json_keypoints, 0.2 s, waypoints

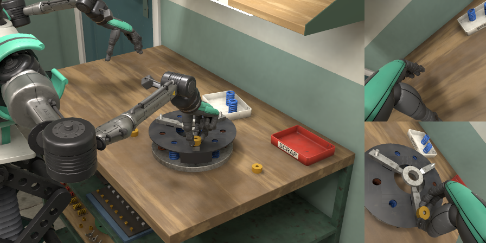R 427 -345 94, -2 -1 -100, 92 40 -2, 19, tips 14 29 124, 24 63 125, 5 64 124, -10 42 57, -22 42 52. L 484 153 150, 1 -1 -100, -100 0 -1, 96, tips 15 12 123, 21 -106 124, 4 -106 125, -13 -107 122, -28 -104 102. Base. Camera -244 -1310 796, 48 73 -48, 84 -55 0
{"right": {"points": [429.1, -343.6, 214.4, 408.8, -352.8, 94.9, 444.5, -337.2, 94.0], "thumb": [13.7, 29.3, 124.2], "index": [23.7, 62.8, 124.8], "middle": [5.5, 63.9, 124.3], "ring": [-9.8, 41.6, 56.9], "little": [-21.9, 41.8, 51.7]}, "left": {"points": [483.4, 154.1, 269.6, 426.2, 153.5, 149.3, 542.1, 153.4, 150.0], "thumb": [15.1, 12.0, 123.1], "index": [21.1, -105.7, 124.2], "middle": [4.0, -106.2, 125.3], "ring": [-12.5, -106.9, 121.5], "little": [-28.1, -104.4, 102.2]}, "base": [0.0, 0.0, 0.000]}

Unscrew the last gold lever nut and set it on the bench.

{"right": {"points": [429.1, -342.4, 212.8, 418.9, -352.5, 93.1, 434.2, -333.7, 92.6], "thumb": [17.3, 52.1, 116.6], "index": [22.0, 52.9, 121.8], "middle": [5.5, 54.6, 121.1], "ring": [-10.3, 42.4, 55.8], "little": [-21.6, 41.7, 51.6]}, "left": {"points": [484.6, 154.4, 268.9, 427.1, 153.8, 148.6, 543.1, 153.7, 149.2]}}
